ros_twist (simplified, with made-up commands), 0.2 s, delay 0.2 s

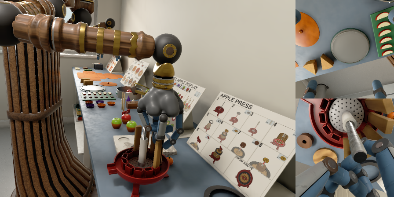R 565 -658 173, 2 3 -100, 100 6 2, 0, tips 0 34 120, 27 0 179, -1 27 179, 18 0 147. L 216 600 287, 0 0 -100, 71 -71 0, 195, tips 0 110 179, 110 0 179, 0 -110 179, -110 0 179. Base. Camera 495 -1229 479, 5 96 -28, 100 -2 9

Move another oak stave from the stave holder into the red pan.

right_twist: {linear: {x: 0.002, y: 0.000, z: 0.039}, angular: {x: 0.00, y: 0.00, z: 0.00}}
right_gripper: {position: 0.000}
right_thumb: {thumb_x: 0.000, thumb_y: 0.001, thumb_z: -0.010}
right_index: {index_x: 0.000, index_y: 0.000, index_z: 0.000}
right_middle: {middle_x: 0.000, middle_y: 0.000, middle_z: 0.000}
right_ring: {ring_x: 0.000, ring_y: 0.000, ring_z: 0.000}
left_twist: {linear: {x: 0.000, y: 0.000, z: 0.000}, angular: {x: 0.00, y: 0.00, z: 0.00}}
left_gripper: {position: 0.195}
left_thumb: {thumb_x: 0.000, thumb_y: 0.000, thumb_z: 0.000}
left_index: {index_x: 0.000, index_y: 0.000, index_z: 0.000}
left_middle: {middle_x: 0.000, middle_y: 0.000, middle_z: 0.000}
left_ring: {ring_x: 0.000, ring_y: 0.000, ring_z: 0.000}
cmd_vel: {linear: {x: 0.000, y: 0.000}, angular: {z: 0.00}}
